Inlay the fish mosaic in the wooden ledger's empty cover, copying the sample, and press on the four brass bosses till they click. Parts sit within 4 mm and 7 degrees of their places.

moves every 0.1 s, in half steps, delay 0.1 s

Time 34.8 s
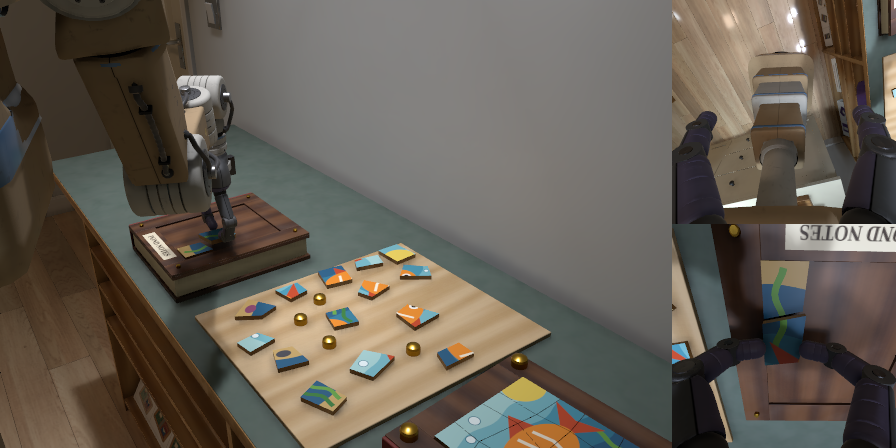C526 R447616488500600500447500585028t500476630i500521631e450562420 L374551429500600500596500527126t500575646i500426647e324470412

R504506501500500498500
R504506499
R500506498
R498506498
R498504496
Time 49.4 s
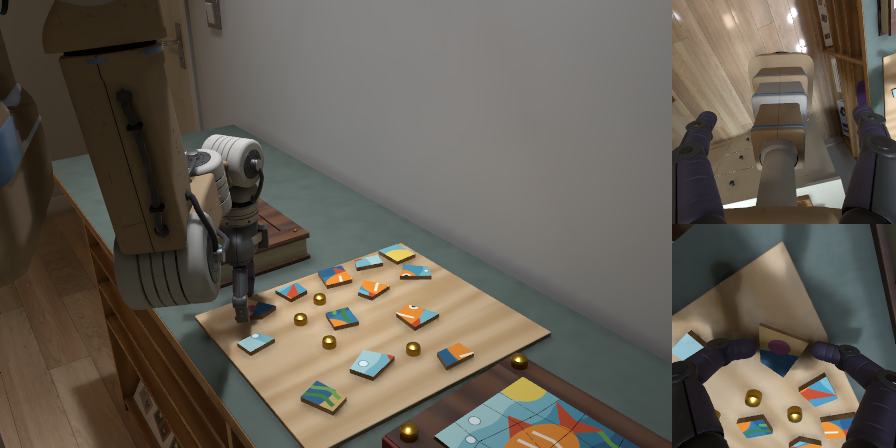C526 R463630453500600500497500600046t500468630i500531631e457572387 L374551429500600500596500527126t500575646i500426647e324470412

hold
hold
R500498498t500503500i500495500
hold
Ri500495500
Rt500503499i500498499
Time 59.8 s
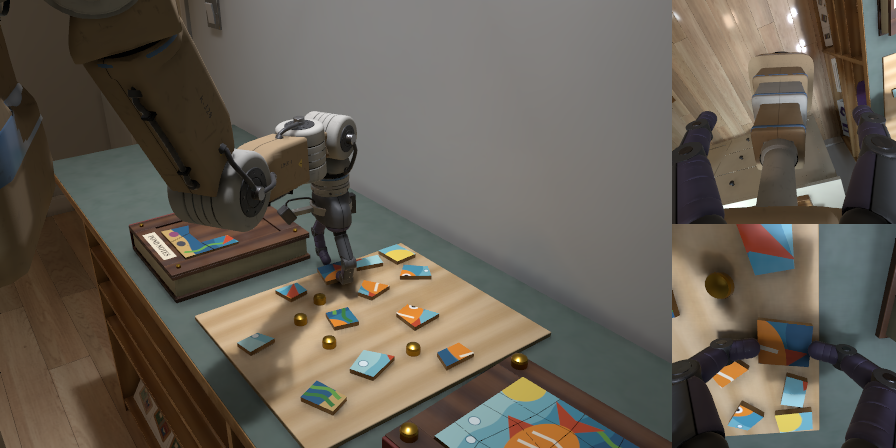C526 R496627475501600500459500591041t500471631i500529631e466564414 L374551429500600500596500527126t500575646i500426647e324470412

R498482496
R498486498t500508497i500488495
hold
Rt500509496i500486494
hold
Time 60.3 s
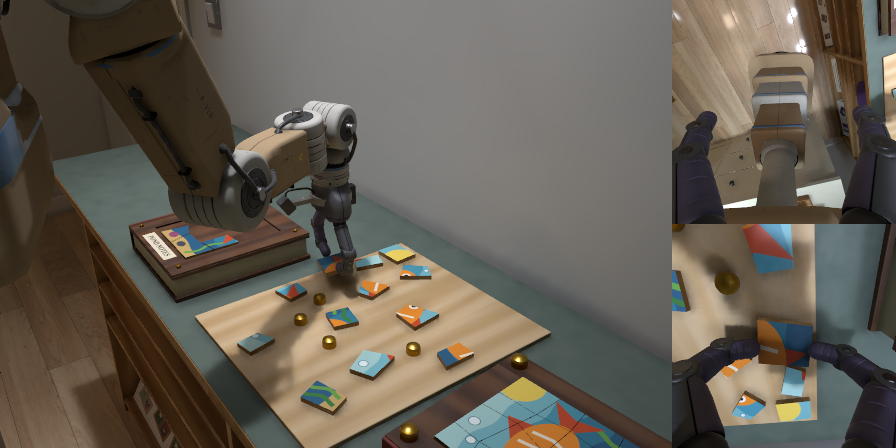C526 R496625475501600500459500591041t500471631i500529631e466564414 L374551429500600500596500527126t500575646i500426647e324470412

hold
R490492499500490500500
R478488505500480500500
R467480510500468500500
R459470513500458502500
R449462515500448502500
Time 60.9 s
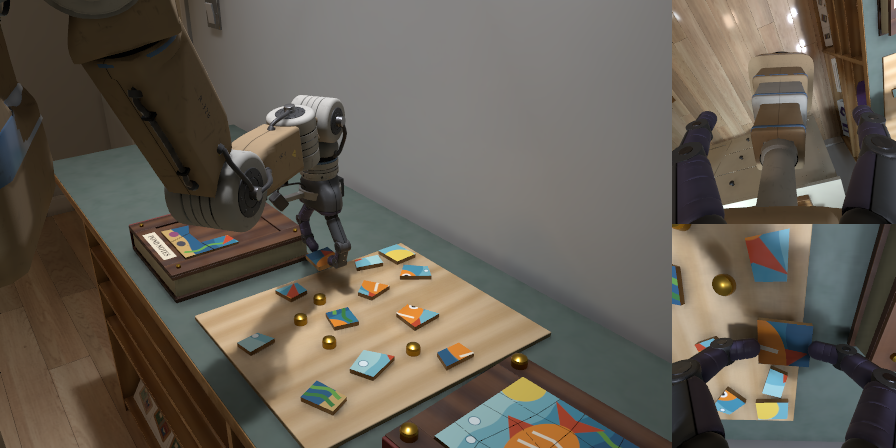C526 R489621478500600500439500579041t500471631i500529631e464564414 L374551429500600500596500527126t500575646i500426647e324470412

R442462520500440500500
R436476522500438500500
R432488523500438502500
R432496523500440502500
R428498523500438500500
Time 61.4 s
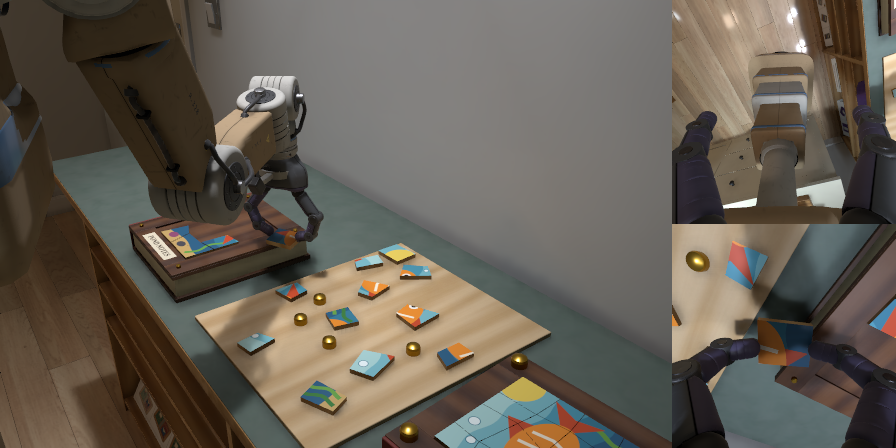C526 R474616484500600500407500537041t500471631i500529631e459563417 L374551429500600500596500527126t500575646i500426647e324470412

R430496523500438500500
R430496523500438502500
R430496523500438502500
R432494523500440502500
R438494520500446502500
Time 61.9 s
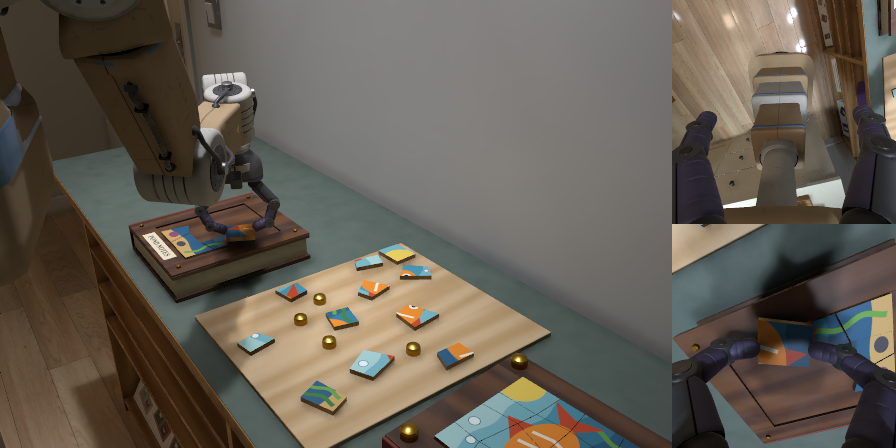C526 R454616491500600499402500478041t500471631i500529631e453560423 L374551429500600500596500527126t500575646i500426647e324470412

R446496517502452502500
R455496512502460502500
R467496508500472502500
R480496505500484500500e493492511
R490496501500492500500
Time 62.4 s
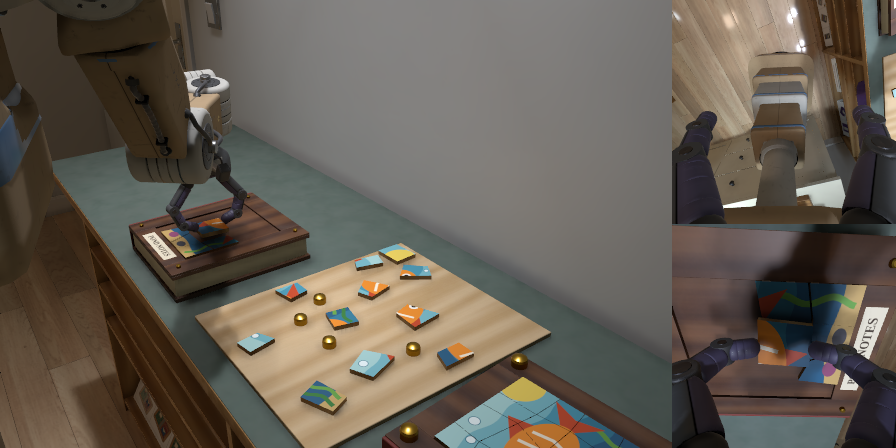C526 R442616496500600499418500443041t500471631i500529631e449556429 L374551429500600500596500527126t500575646i500426647e324470412

hold
R498496496
R499496496502500500500
hold
hold
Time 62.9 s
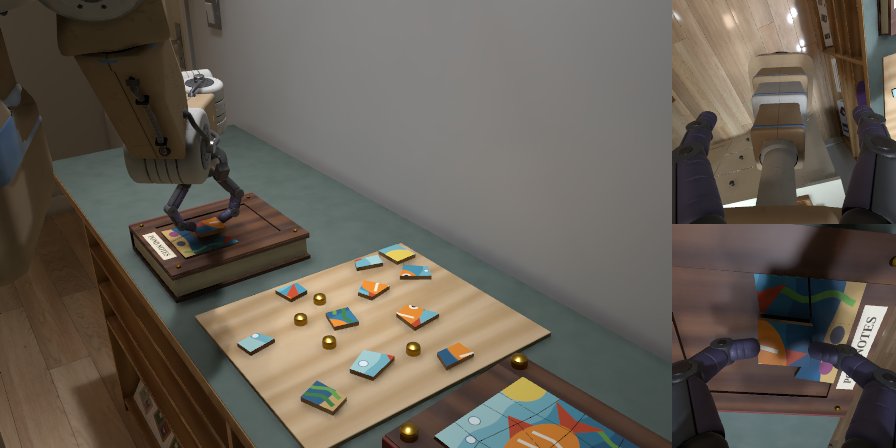C526 R442616496500600500419500442041t500471631i500529631e449556429 L374551429500600500596500527126t500575646i500426647e324470412

R498500500496500499500
R498506502494500497500
R498506502
R500506498
R499504496500500500500
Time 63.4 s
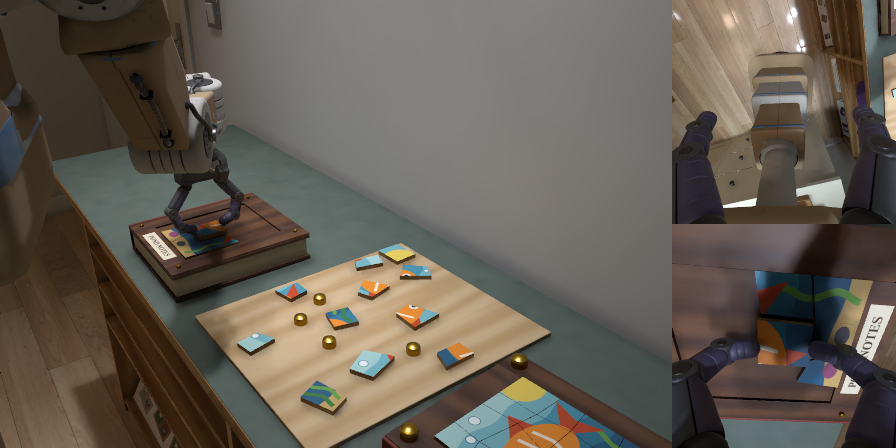C526 R442618497501600497419499442041t500471631i500529631e449554432 L374551429500600500596500527126t500575646i500426647e324470412

R497504494
hold
R497500494
hold
R499496494
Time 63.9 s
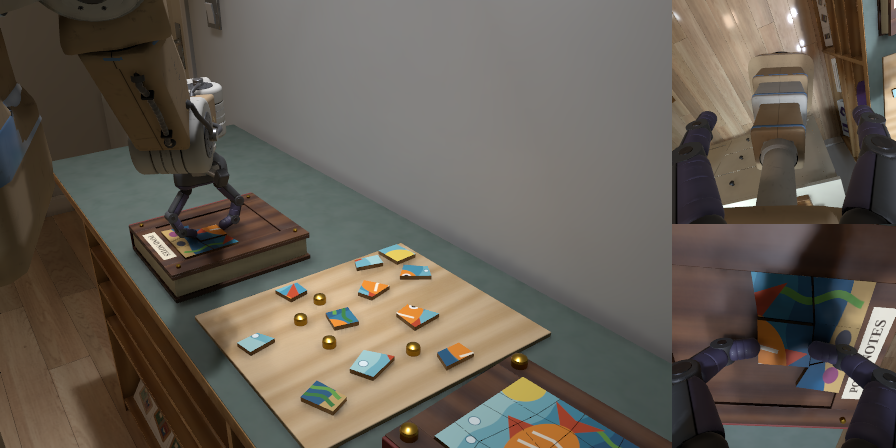C526 R441620496501600496419499442041t500471631i500529631e449554431 L374551429500600500596500527126t500575646i500426647e324470412

hold
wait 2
R498496496t500505498i500493497
Rt500499500i500499500
Rt500498500i500502500
Rt500497500i500503500
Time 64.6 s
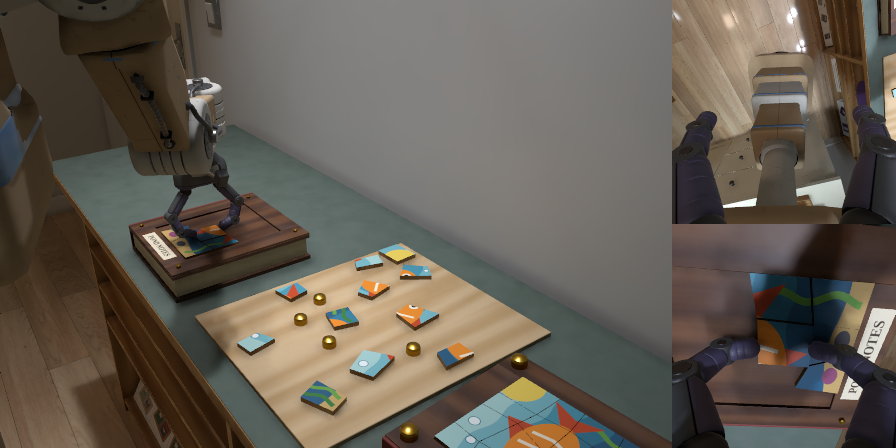C526 R441620496501600496419499442042t500470631i500529631e449554431 L374551429500600500596500527126t500575646i500426647e324470412

Ri500502500
hold
R499494496
R499488496
R503482490500502500500
R510478481500508500500
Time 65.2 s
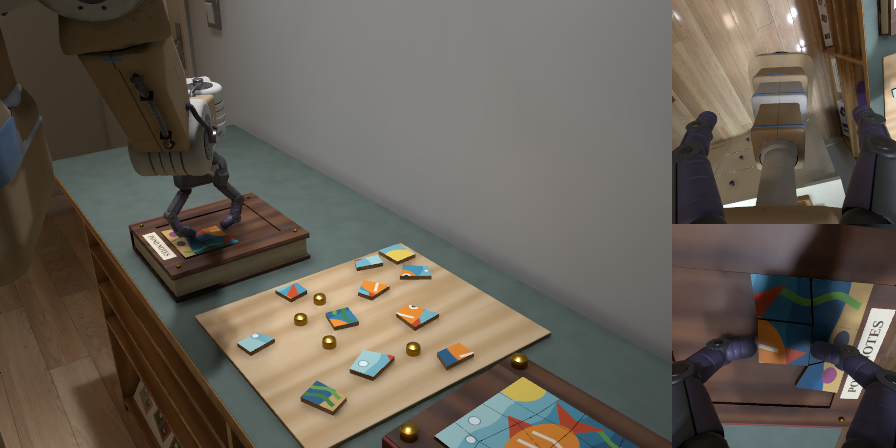C526 R442619496501600496419499442046t500468631i500531631e449555431 L374551429500600500596500527126t500575646i500426647e324470412

R522478465500514500500t500504499i500495499
R537480445500520500500
R553484427500526498500i500495500
R561492413500532498500t500505500i500495500
R567496407500534498500t500502500i500498500
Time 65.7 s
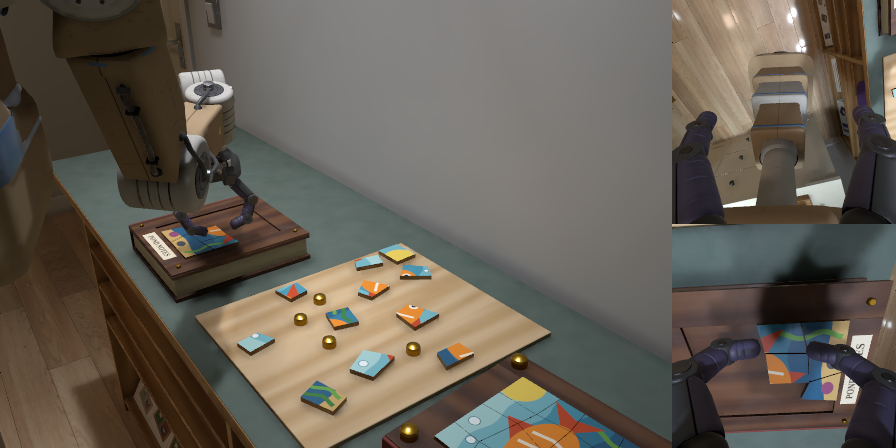C526 R452614482501600497409499458037t500472630i500526630e449565415 L374551429500600500596500527126t500575646i500426647e324470412

R568498404500534498500t500505498i500493497
R570498402500536498500t500500499i500498499
R570498402500536498500t500503499i500492498
R568498404498534498500t500499501i500499501
R570498402498534498500t500504500i500495499
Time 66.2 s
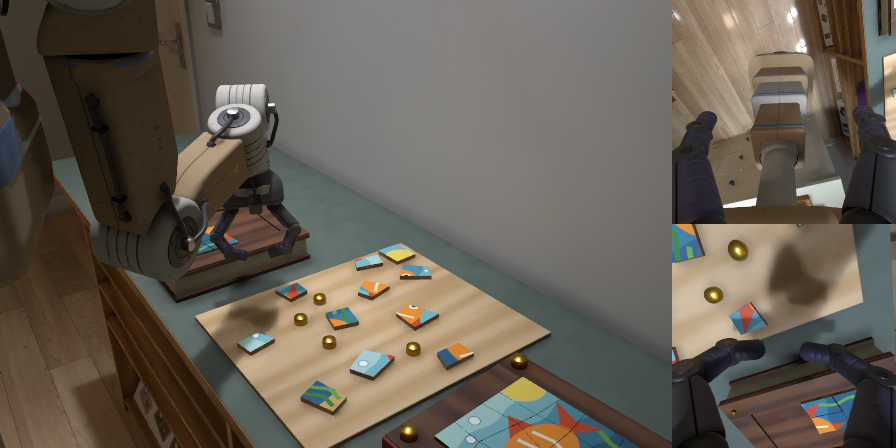C526 R471614456500600498400500490026t500476629i500519629e448571394 L374551429500600500596500527126t500575646i500426647e324470412

R568498404500536498500t500500501i500504502
R570498404500536498500
R572498404500536498500
R570498404500534498500
R570498404500534498500
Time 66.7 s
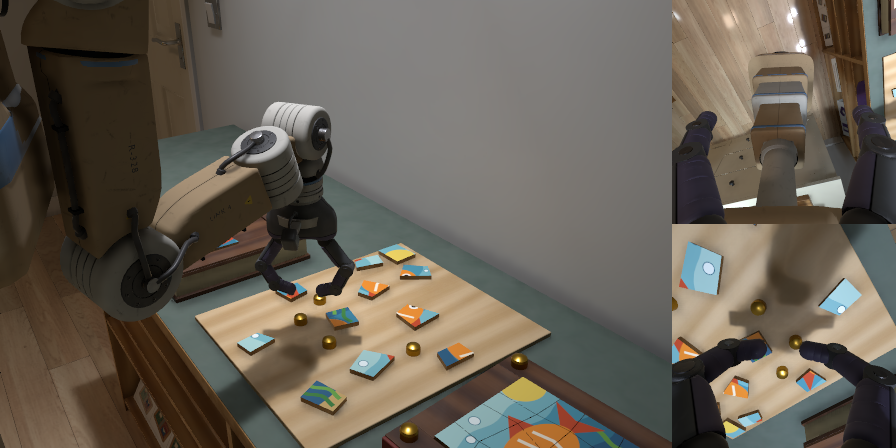C526 R491614431500600499403500524028t500477630i500522630e444572384 L374551429500600500596500527126t500575646i500426647e324470412

R569498406498534498500i500501500
R570498404498536498500
R570496404500536498500
R570496404500536498500
R568498404498534498500
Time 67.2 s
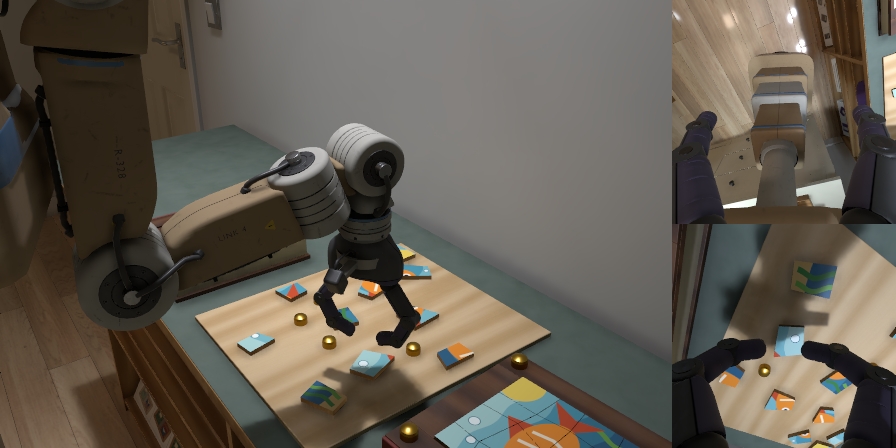C526 R510614405500600500416500554030t500476630i500523631e449572383 L374551429500600500596500527126t500575646i500426647e324470412

R570498404498534498500
R570496404500536498500
R568496404500534498500
R570498404500534498500
R570498404498536498500
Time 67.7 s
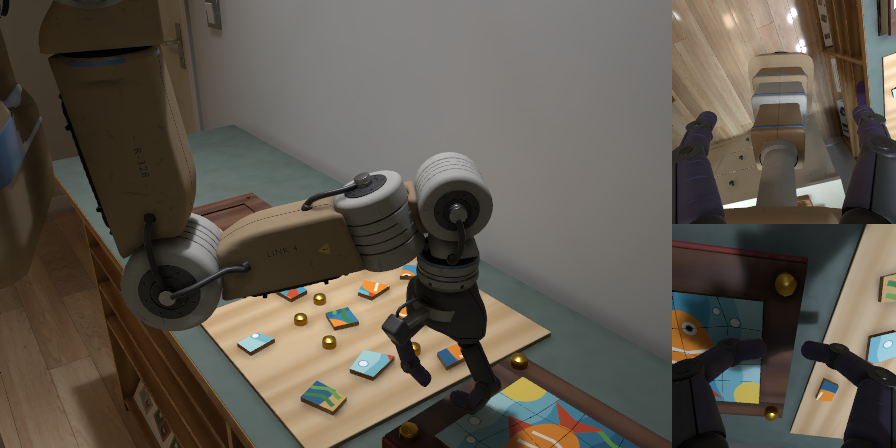C526 R527614382500600500435500576030t500476630i500523631e462572381 L374551429500600500596500527126t500575646i500426647e324470412

R572496404498536498500
R567496409500532498500
R562498415500530498500
R548502433500526498500
R536506451498520498500
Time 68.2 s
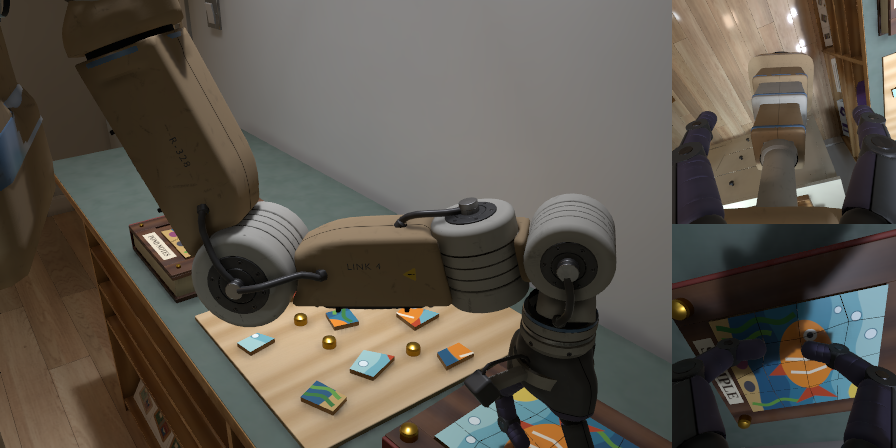C526 R546614357500600500462499593030t500476630i500523631e481565374 L374551429500600500596500527126t500575646i500426647e324470412

R524506467498512500500
R514504480500506500500
R505500489500504498500
R499498496
hold
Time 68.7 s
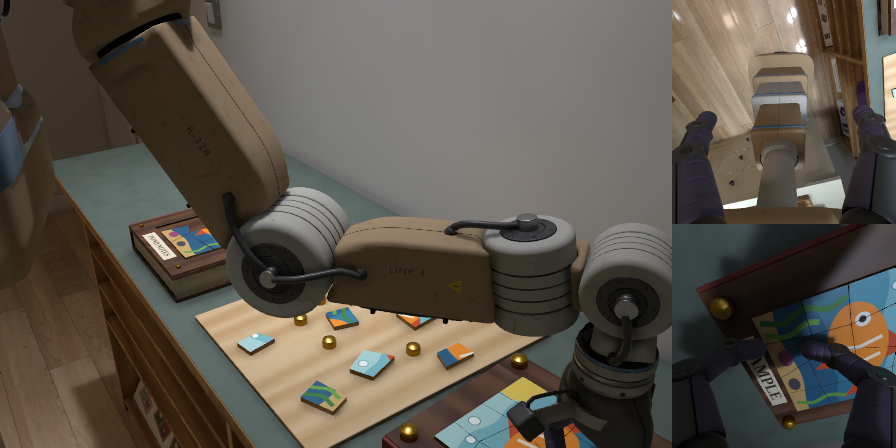C526 R552616349500600500473500596030t500476630i500523631e488561370 L374551429500600500596500527126t500575646i500426647e324470412

hold
hold
hold
B501500501
B506500510
B515501526
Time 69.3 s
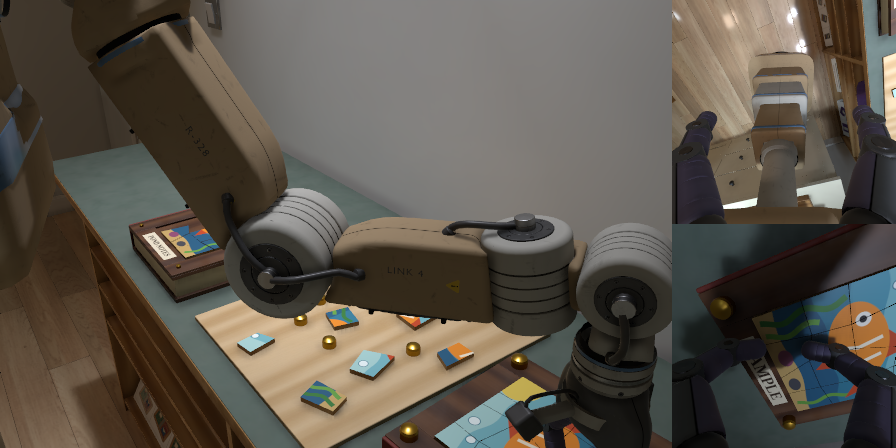C526 R552616349500600500473500596030t500476630i500523631e488561371 L374551429500600500596500527126t500575646i500426647e324470412

B525502542
B533503555
B536503561
B536503560
R501498494 B534503556
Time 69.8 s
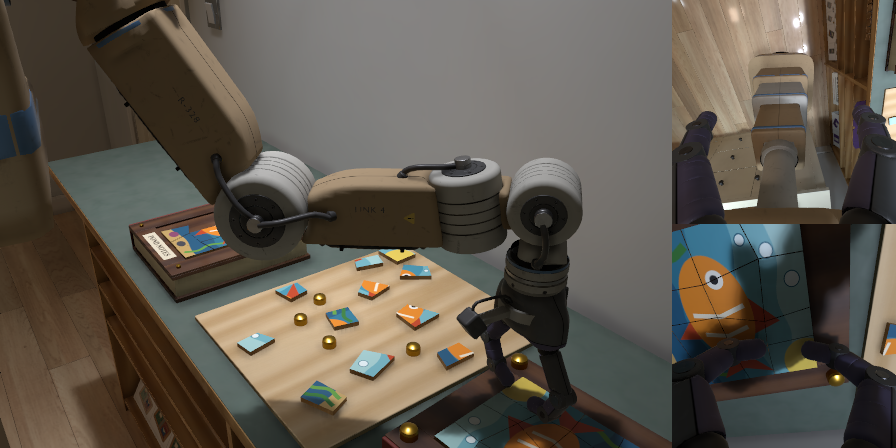C526 R544616396500600500455500589030t500476630i500523631e476561409 L354551441500600500589500545126t500575646i500426647e307470414

B527502544
B517501528
hold
hold
hold
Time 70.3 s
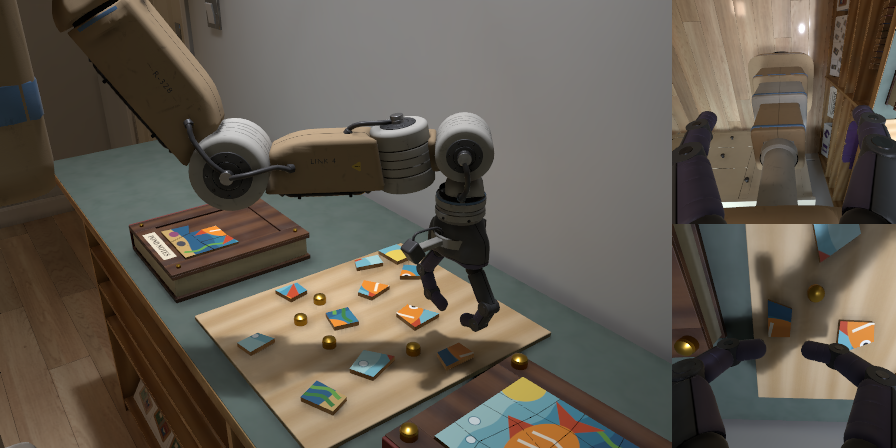C526 R536616423500600500445500584030t500476630i500523631e469561424 L342551446500600500584500555126t500575646i500426647e299470414

hold
hold
hold
hold
hold
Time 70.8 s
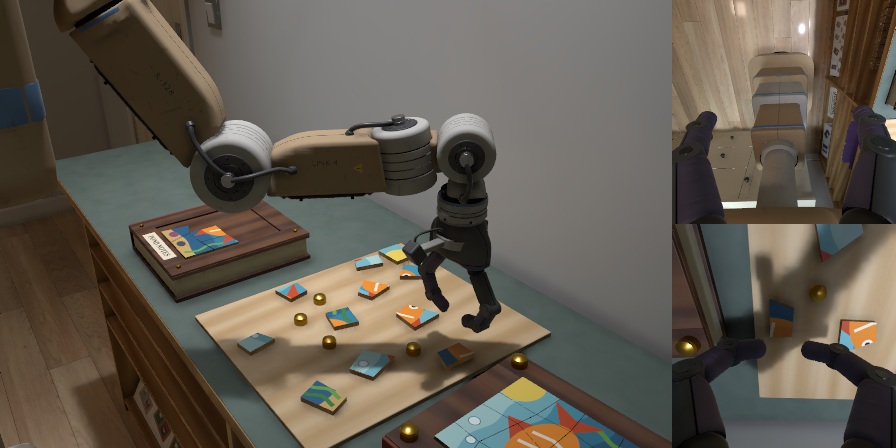C526 R536616423500600500445500584030t500476630i500523631e468561424 L341551446500600500584500555126t500575646i500426647e299470414

R501512496
R501528496
R499536496
R499538496
R501532496
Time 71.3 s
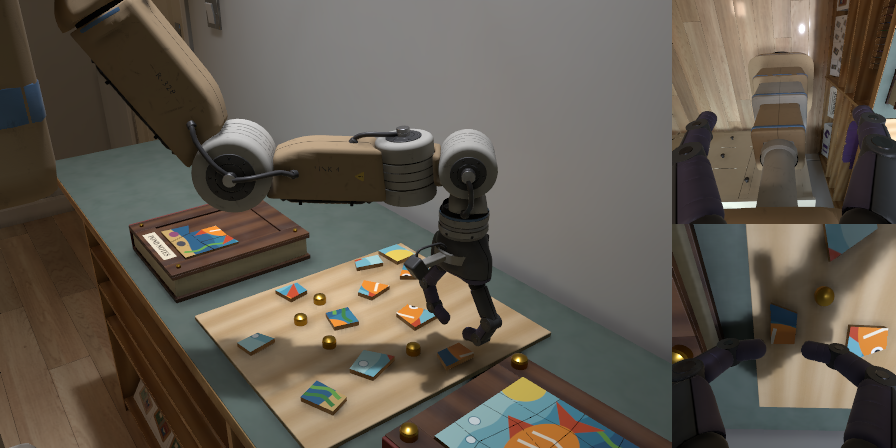C526 R536622422500600500445500584030t500476630i500523631e469561424 L342551446500600500584500555126t500575646i500426647e299470414

R499526496
R499520496
R500516498
R500508498
R500502498
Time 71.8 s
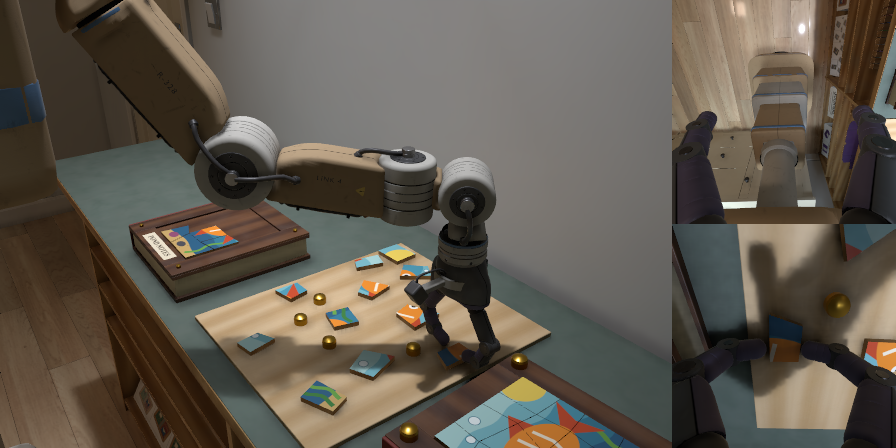C526 R537630422500600500445500584030t500476630i500523631e470560425 L342551446500600500584500555126t500575646i500426647e299470414

hold
R499498496
Rt500505500i500495500
hold
Ri500495500
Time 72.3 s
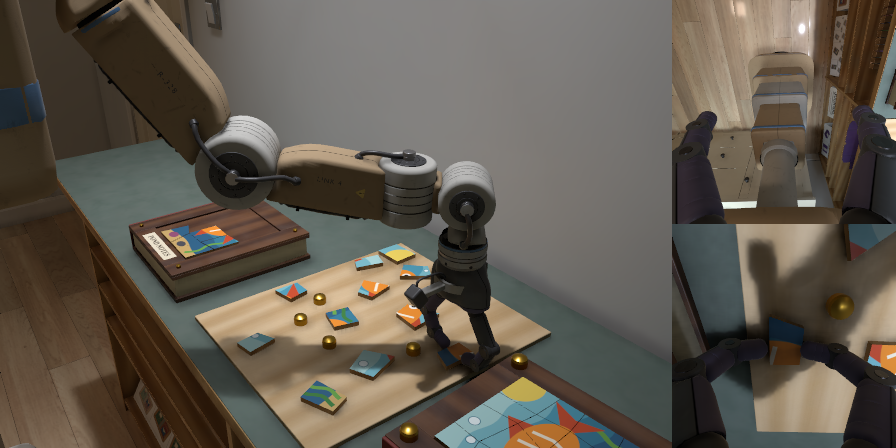C526 R537631422500600500445500584024t500480630i500520631e470560425 L342551446500600500584500555126t500575646i500426647e299470414

Rt500499500i500499500
Rt500502498i500493497
Rt500505497i500491495
Rt500504498i500494497
R500494498t500505498i500492497
R498492498t500506497i500491496
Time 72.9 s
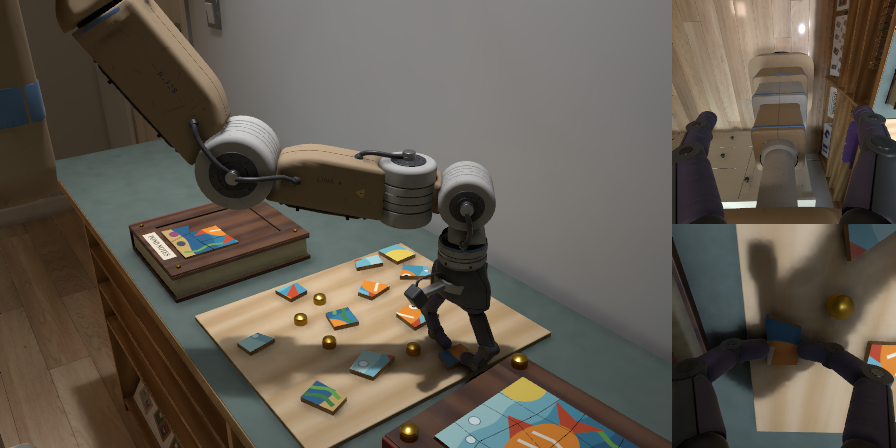C526 R537631422500600500445500584023t500479630i500519630e470560425 L342551446500600500584500555126t500575646i500426647e300470414

R498486498t500507497i500490496
R500480498i500489495
R500478498
R500478498t500509496i500487494
R498482498
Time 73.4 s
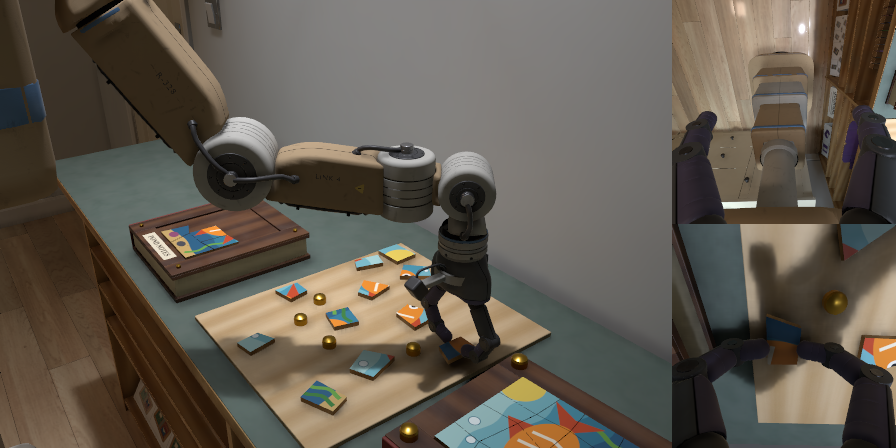C526 R537627422500600500445500584023t500479630i500519631e469561425 L342551446500600500584500555126t500575646i500426647e299470414

R498488496t500510495i500485493
R499492496
Rt500509495i500485493
Ri500486493
hold
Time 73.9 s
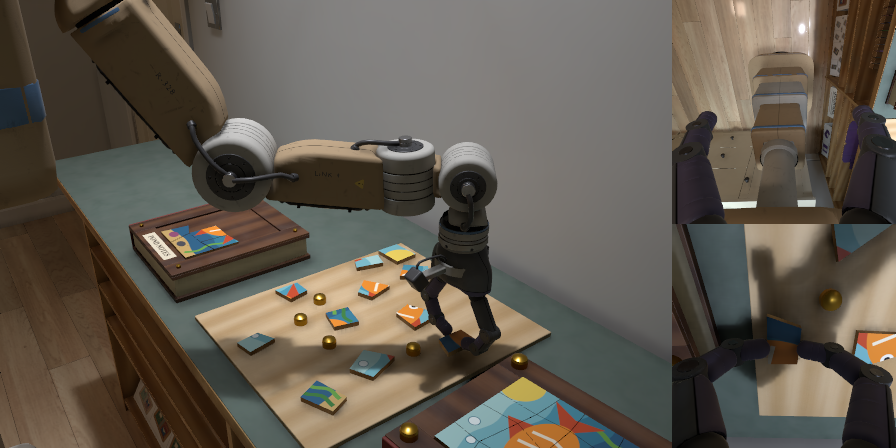C526 R537625422500600500445500584023t500480630i500519631e469561424 L342551446500600500584500555126t500575646i500426647e299470414

Rt500508496i500487494
hold
R498498500i500488494
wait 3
R489496506t500507496
R476496515
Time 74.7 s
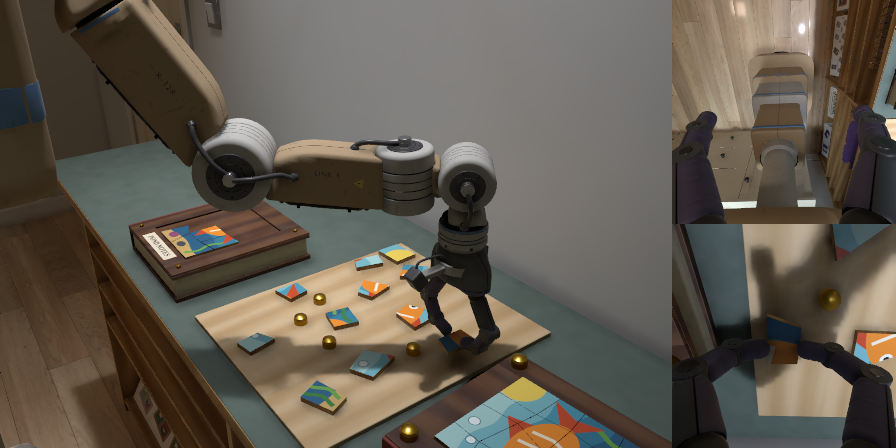C526 R536625423500600500445500584023t500480630i500519631e468562425 L342551446500600500584500555126t500575646i500426647e299470414

R461496527
R449494539
R436490549
R429488556
R427486558
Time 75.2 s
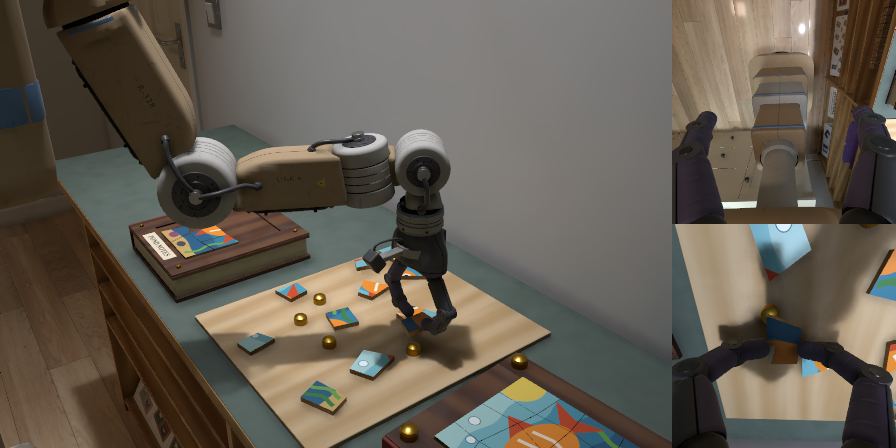C526 R521623435501600500445501584023t500480630i500519631e453568427 L342551446500600500584500555126t500575646i500426647e300470414

R429486556
R427484556
R429484556
R429484556502502502500e466506486
R429484556
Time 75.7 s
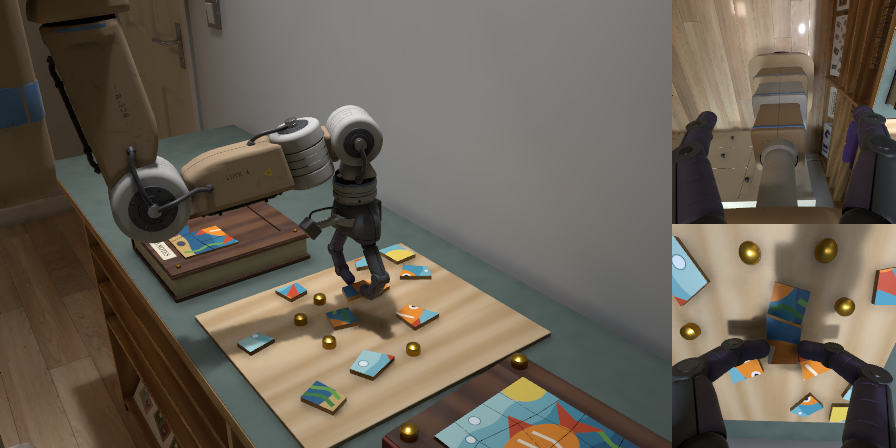C526 R501619451501600500446501584023t500480630i500519631e440572424 L342551446500600500584500555126t500575646i500426647e300470414

R427484556
R429486556
R427490556
R429492556
R427494558
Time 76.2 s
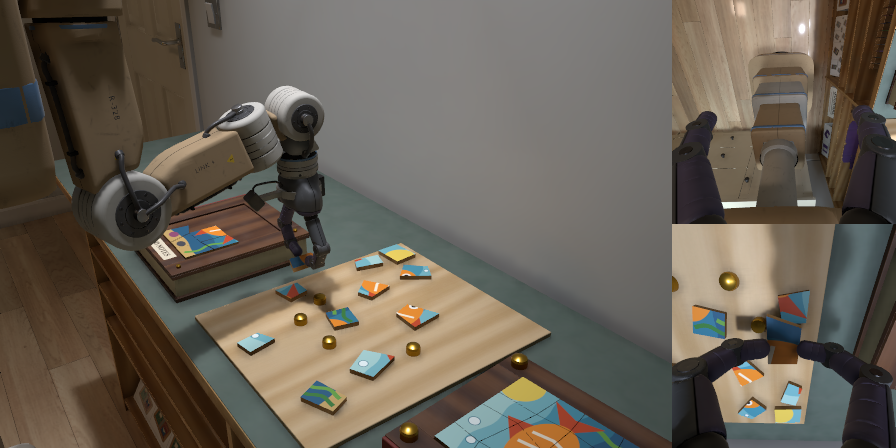C526 R482616466501600500446501584023t500480630i500519631e434572421 L342551446500600500584500555126t500575646i500426647e300470414

R429498556500502502500
R429498556
R429498558
R429498558
R427498558
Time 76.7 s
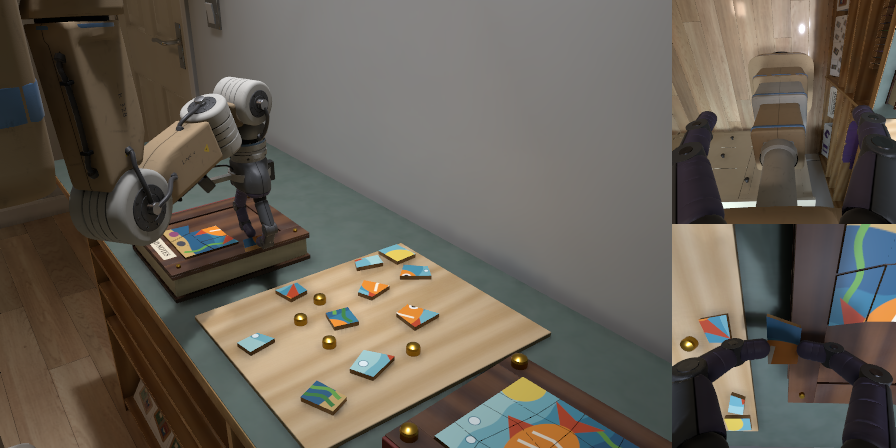C526 R462616483500600499447501585023t500480630i500519631e434572422 L342551446500600500584500555126t500575646i500426647e300470414

R429498556
R429496556
R434496551
R443498546
R456498534
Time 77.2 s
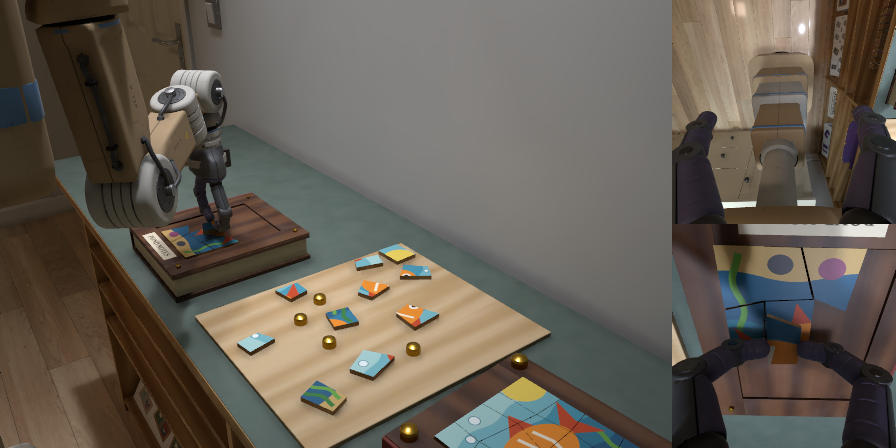C526 R443616498501600499447501585023t500480630i500519631e435572432 L342551446500600500584500555126t500575646i500426647e300470414

R469496522
R481496512
R491496505
R494496503
hold
